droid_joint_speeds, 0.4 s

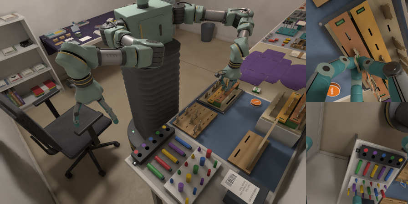R joints 93 -8 72 99 31 138 -55, 429 -455 308, 0 0 -100, 0 100 0, 142, tips 0 -82 147, 71 41 147, -71 41 147. L joints 85 47 -98 104 -122 96 -136, 472 240 110, -5 -2 -100, -96 -27 6, 0, tips 0 10 147, 6 -3 146, -5 -4 145. Torso joints 401. Base. Camera 947 -486 781, -65 34 -68, 53 84 -9

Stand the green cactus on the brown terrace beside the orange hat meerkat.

[0.01, 0.00, 0.00, 0.00, -0.01, 0.00, 0.00, 0.00, 0.000, 0.000, 0.000, 0.000, 0.000, 0.000, 0.000, 0.000, 0.000, -0.06, 0.00, 0.04, -0.01, -0.05, 0.01, -0.01, 0.96, 0.000, 0.000, 0.000, 0.000, 0.000, 0.000, 0.000, 0.000, 0.000, -0.002, 0.000, 0.000, 0.000]
